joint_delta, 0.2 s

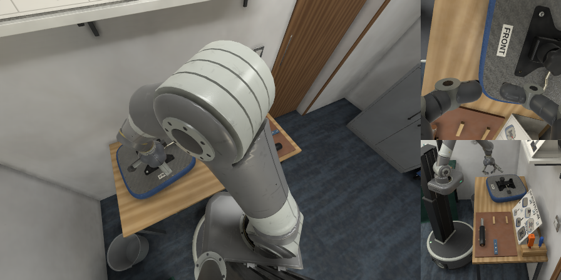R joints -68 22 -5 118 -16 45 6, 288 411 253, 8 -2 -100, 66 75 4, 20, tips 0 -22 158, 30 125 157, 0 20 160, -30 122 160. Torso joints 856. Base. Head 5 57. Camera 9 163 932, 54 5 -84, 9 -100 0

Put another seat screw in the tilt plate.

R527465470551522482451501t500500500i500499500m500501500r500504496 B500500500
